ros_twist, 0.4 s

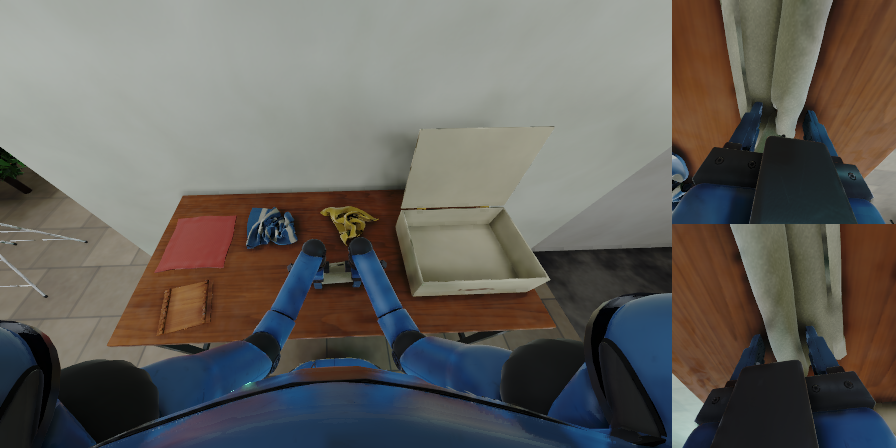R 471 -97 17, 0 0 -100, 100 0 0, 60. L 471 52 18, 0 0 -100, -100 1 0, 60. Base. Camera 104 -3 874, 60 -2 -80, -4 -100 0

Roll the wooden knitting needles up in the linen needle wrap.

right_twist: {linear: {x: -0.001, y: 0.000, z: 0.049}, angular: {x: 0.00, y: 0.00, z: 0.00}}
right_gripper: {position: 0.060}
left_twist: {linear: {x: -0.001, y: 0.000, z: 0.049}, angular: {x: 0.00, y: 0.00, z: 0.00}}
left_gripper: {position: 0.060}
cmd_vel: {linear: {x: 0.000, y: 0.000}, angular: {z: 0.000}}
